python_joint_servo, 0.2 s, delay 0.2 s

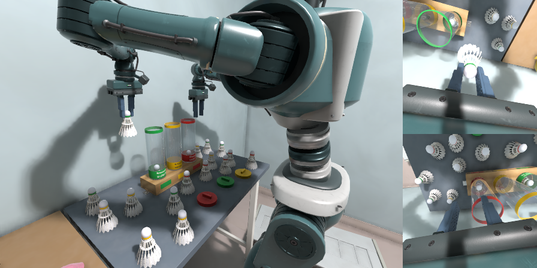R joints 80 33 -75 95 -99 99 -129, 486 -134 295, 2 0 -100, -15 99 0, 44. L joints 105 37 -105 83 -83 81 -134, 557 204 339, 12 0 -99, -1 100 0, 24. Torso joints 483. Base. Camera -77 565 461, 59 -75 -29, -79 -61 0
right.servo_j([1.391, 0.574, -1.311, 1.654, -1.722, 1.731, -2.244])
right.gripper.move(0.044)
left.servo_j([1.833, 0.638, -1.826, 1.445, -1.442, 1.418, -2.347])
left.gripper.move(0.024)
torso.move(0.483)
base.move(0.000, 0.000, 0.000)

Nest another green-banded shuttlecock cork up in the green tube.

right.servo_j([1.237, 0.745, -1.339, 1.833, -1.802, 1.623, -2.329])
left.servo_j([1.933, 0.624, -1.802, 1.652, -1.501, 1.403, -2.117])
left.gripper.move(0.020)
